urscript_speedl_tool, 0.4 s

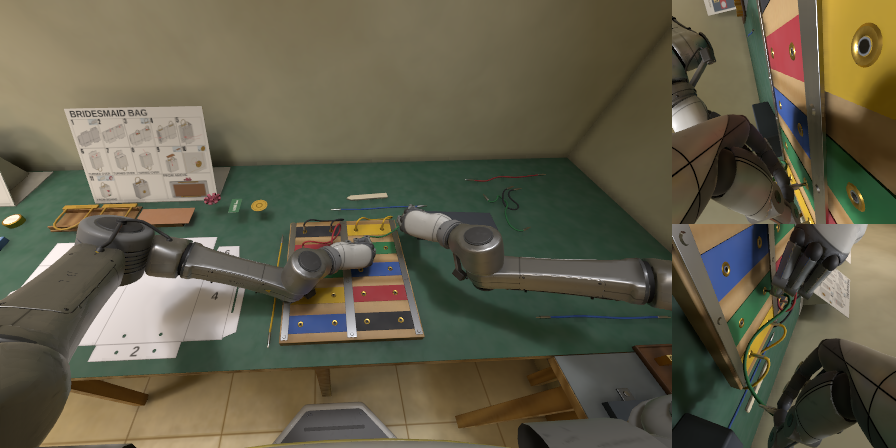R 218 527 489, 21 48 85, -97 0 24, 0, tips 18 44 123, 20 59 124, 7 49 67, -11 47 60. L 63 582 435, 12 48 87, -99 0 14, 0, tips 18 -43 122, 19 -59 124, 7 -48 70, -11 -46 62. Base. Head -2 49. Camera 628, 0 75 66, 100 0 0

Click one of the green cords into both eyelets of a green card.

speedl(in_tool([0.000, 0.000, 0.000, 0.00, 0.00, 0.00]), a=5) # right
rq_move(255) # right
set_thumb([0.000, 0.000, 0.000]) # right
set_index([0.000, 0.000, 0.000]) # right
set_middle([0.000, 0.000, 0.000]) # right
set_ring([0.000, 0.000, 0.000]) # right
speedl(in_tool([0.001, -0.001, -0.002, 0.00, 0.00, 0.00]), a=5) # left
rq_move(255) # left
set_thumb([0.003, -0.015, -0.007]) # left
set_index([0.006, 0.015, -0.007]) # left
set_middle([0.000, 0.000, -0.003]) # left
set_ring([0.000, 0.000, 0.000]) # left
set_base([0.000, 0.000, 0.000])
set_head([0.00, 0.00])
